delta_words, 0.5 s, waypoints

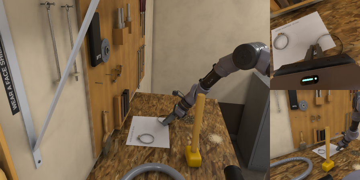R 168 618 963, -58 80 18, 29 0 96, 13. Camera 636, 0 39 92, 100 1 0

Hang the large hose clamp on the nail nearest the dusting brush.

R left 58 up 97 near 47 tipaway 10 ccw 22 tipleft 6 close 13
